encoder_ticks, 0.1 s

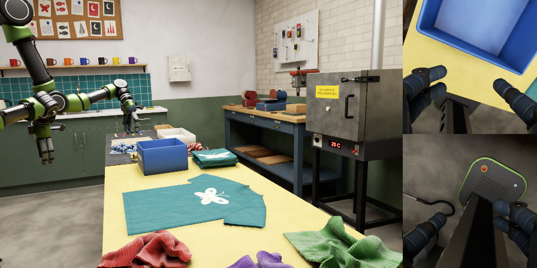R joints -62 -15 114 44 -74 117, 157 122 963, -9 15 -99, 52 -84 -17, 56, tips 0 -37 146, 12 36 147, -12 36 147. L joints 38 10 94 52 -105 96, 487 400 1004, 9 -15 -98, 50 -85 17, 56, tips 0 37 145, 12 -36 146, -12 -36 146. Torso joints 785. Base. Camera 586 -1115 1227, 16 97 -17, 99 -17 -4
1346,1878,3342,2546,1207,3375,56,0,-37,146,12,36,147,-12,36,147,2477,2166,3114,2637,859,3142,56,0,37,145,12,-36,146,-12,-36,146,785,0,0,2048

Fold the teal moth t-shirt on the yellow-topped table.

1352,1881,3339,2549,1203,3371,56,0,-37,146,12,36,147,-12,36,147,2474,2170,3106,2635,862,3142,56,0,37,145,12,-36,146,-12,-36,146,785,19,3,2023
